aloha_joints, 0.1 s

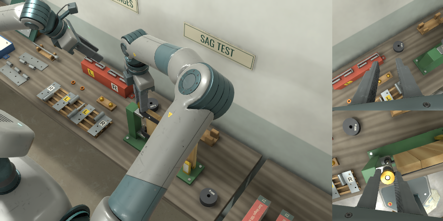R joints 128 8 -118 98 -53 68 100, 539 29 221, 0 0 -100, -45 -90 0, 27. L joints 97 58 -62 128 88 -90 -134, 557 237 314, 52 -24 -82, -42 -91 0, 34. Torso joints 643. Base. Camera -53 -544 1196, 49 39 -78, 62 -79 -1
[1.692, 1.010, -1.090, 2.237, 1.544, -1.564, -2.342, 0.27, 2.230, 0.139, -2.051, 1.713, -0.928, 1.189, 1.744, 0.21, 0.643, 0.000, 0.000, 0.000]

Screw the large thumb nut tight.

[1.691, 1.010, -1.090, 2.237, 1.544, -1.564, -2.342, 0.27, 2.246, 0.129, -2.075, 1.710, -0.905, 1.172, 1.862, 0.00, 0.643, 0.000, 0.000, 0.000]
